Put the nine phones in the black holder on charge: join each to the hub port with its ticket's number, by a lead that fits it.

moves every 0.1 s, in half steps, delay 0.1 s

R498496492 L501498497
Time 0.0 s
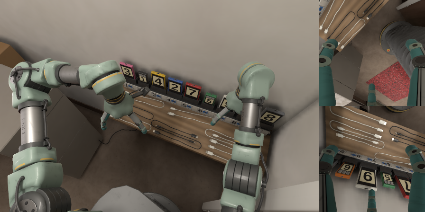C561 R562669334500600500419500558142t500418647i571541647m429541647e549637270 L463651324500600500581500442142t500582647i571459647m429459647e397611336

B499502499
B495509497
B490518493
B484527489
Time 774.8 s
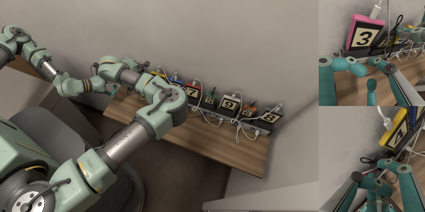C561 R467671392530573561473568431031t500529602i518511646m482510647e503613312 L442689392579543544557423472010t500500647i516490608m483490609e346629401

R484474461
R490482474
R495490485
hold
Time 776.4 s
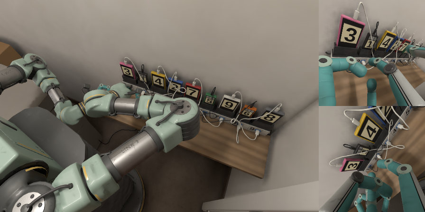C561 R463670364531569566475573436031t500529602i518511646m482510647e509614304 L440686373579507561539417459010t500500647i516490608m483490609e351660387

hold
hold
hold
L498498496
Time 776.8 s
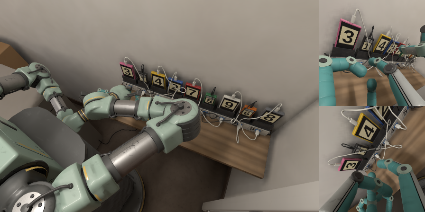C561 R463670363532569565475572436031t500529602i518511646m482510647e509614304 L440685370577501563536417457010t500500647i516490608m483490609e352664384

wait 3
R496496497
L497498499
hold
R496498497
hold
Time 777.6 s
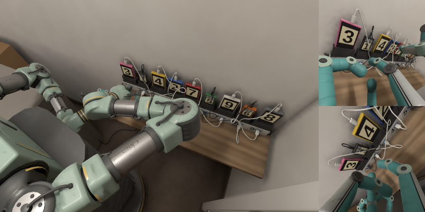C561 R463670363532569565475572436031t500529602i518511646m482510647e509614304 L440685370577501563536418457010t500500647i516490608m483490609e351664383

hold
hold
B499500500
B491498500
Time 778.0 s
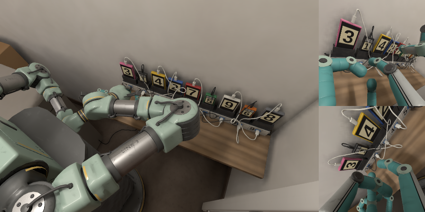C561 R463670363532569565475572436031t500529602i518511646m482510647e509614304 L440685370577501563536417457010t500500647i516490608m483490609e351664383

B476495500
B461492500
B452490500
B451489500
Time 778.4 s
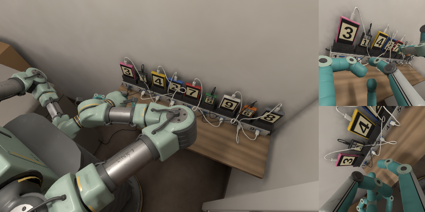C561 R457670350531569565475572436031t500529602i518511646m482510647e503614291 L434685357577501563536417457010t500500647i516490608m483490609e345665370

B458491500
B472494500
B489497500
R507506519
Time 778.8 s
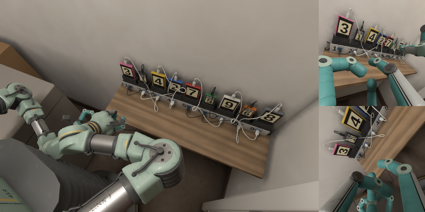C561 R451669335532568566475573436031t500529602i518511646m482510647e498615278 L428684342577500563536418456010t500500647i516490608m483490609e341664358

hold
hold
hold
hold
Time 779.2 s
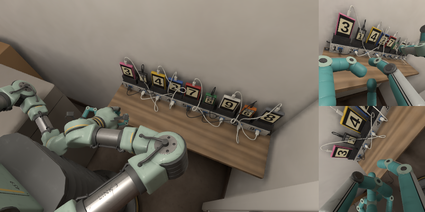C561 R453670339531569565475572436031t500529602i518511646m482510647e499614279 L430686345577501563536417457010t500500647i516490608m483490609e341664358

hold
hold
hold
hold
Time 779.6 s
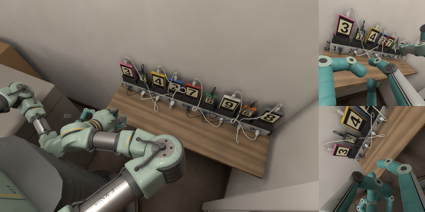C561 R452670338532569565475572436031t500529602i518511646m482510647e498614279 L429685344577501563536418457010t500500647i516490608m483490609e341664358

hold
hold
hold
hold
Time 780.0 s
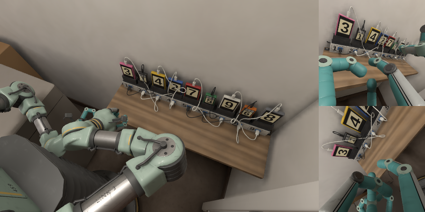C561 R452670338532569565475572436031t500529602i518511646m482510647e498614279 L429685344577501563536418457010t500500647i516490608m483490609e341664358

hold
L500498500
hold
hold
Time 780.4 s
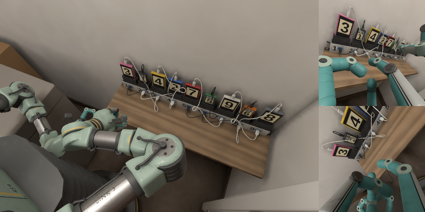C561 R452670338532569565475572436031t500529602i518511646m482510647e498614279 L429685344577501563536417457010t500500647i516490608m483490609e341664358

hold
hold
hold
hold
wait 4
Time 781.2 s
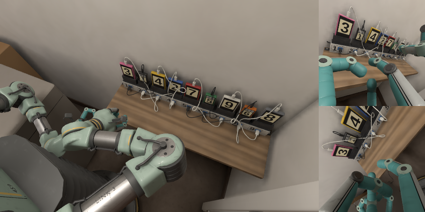C561 R452670338532569565475572436031t500529602i518511646m482510647e498614279 L429685344577501563536418457010t500500647i516490608m483490609e341664358

done
